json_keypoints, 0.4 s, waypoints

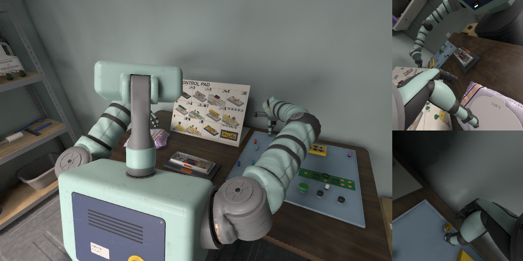R 792 -274 790, 0 0 -100, 99 -17 0, 25, tips 13 13 104, 13 66 106, 5 36 62. L 583 306 879, 0 0 -100, 13 99 0, 81, tips 13 10 103, 18 -89 104, 3 -90 105. Base. Camera -127 -263 1342, 78 34 -52, 35 -93 -9
{"right": {"points": [792.1, -274.2, 909.8, 769.4, -270.2, 789.9, 814.1, -278.0, 789.7], "thumb": [12.9, 13.0, 104.4], "index": [13.1, 65.7, 105.5], "middle": [5.3, 36.2, 62.1]}, "left": {"points": [583.5, 306.6, 999.0, 589.9, 355.9, 878.7, 576.4, 256.3, 879.2], "thumb": [12.7, 10.3, 103.3], "index": [17.8, -89.0, 104.3], "middle": [3.4, -89.5, 105.3]}, "base": [0.0, 0.0, 0.000]}

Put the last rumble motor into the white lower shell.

{"right": {"points": [791.7, -273.2, 905.0, 771.3, -269.5, 785.1, 811.1, -276.5, 784.9], "thumb": [12.8, 17.5, 104.4], "index": [13.1, 61.7, 105.5], "middle": [5.3, 36.2, 61.8]}, "left": {"points": [583.6, 306.7, 998.9, 590.0, 355.9, 878.6, 576.5, 256.2, 879.2]}, "base": [-0.1, 0.0, 0.000]}
